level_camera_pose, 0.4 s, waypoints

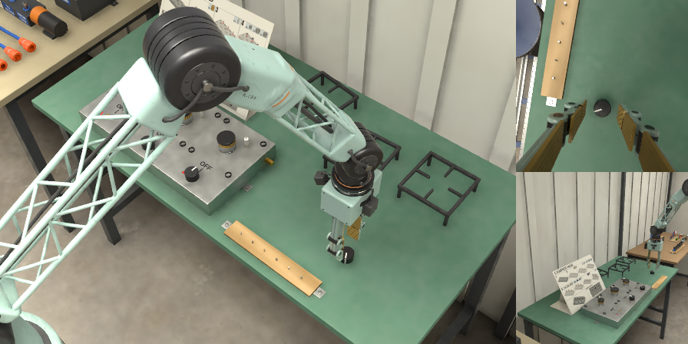R 123 1364 884, -2 100 1, 63 1 78, 61. Camera 1435, -5 78 63, 100 6 0
R531841471498600501563501578061

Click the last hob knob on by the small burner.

R532844471500600500563500578061
